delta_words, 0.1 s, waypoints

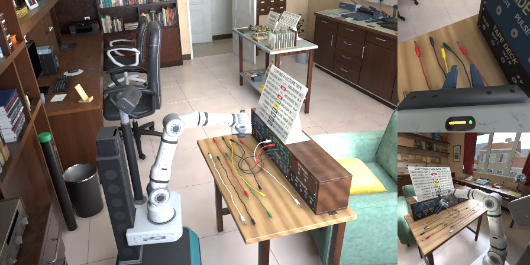R 186 1011 1843, 7 76 64, 100 -1 -9, 26. Camera 1862, -3 47 88, 100 7 0

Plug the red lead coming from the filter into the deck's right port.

R left 7 down 7 away 30 ccw 10
